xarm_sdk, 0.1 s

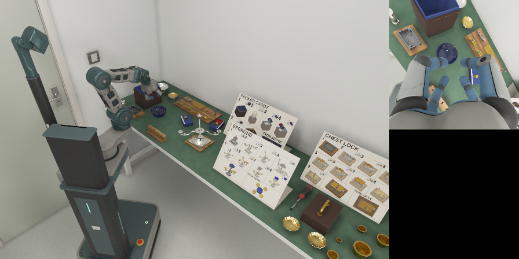R 541 -166 1049, 57 -6 -82, -30 -94 -14, 45, tips 0 -32 157, 32 0 157, 0 32 157, -32 0 157. Base. Camera -1013 -677 2001, 78 12 -62, 15 -99 0
arm.set_servo_cartesian([541.4, -166.5, 1049.2, -170.1, -33.8, -23.4])
arm.set_gripper_position(240)
arm.move_thumb(0.0, -32.3, 157.3)
arm.move_index(31.9, 0.0, 157.2)
arm.move_middle(0.0, 32.1, 157.3)
arm.move_ring(-31.6, 0.0, 157.3)
base.move(0.0, 0.0, 0.0)

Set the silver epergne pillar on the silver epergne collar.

arm.set_servo_cartesian([568.9, -112.0, 1055.2, -170.2, -38.0, -21.4])
arm.set_gripper_position(243)
arm.move_thumb(0.0, -33.1, 157.2)
arm.move_index(31.8, 0.0, 157.3)
arm.move_middle(0.0, 32.4, 157.2)
arm.move_ring(-31.7, 0.0, 157.3)
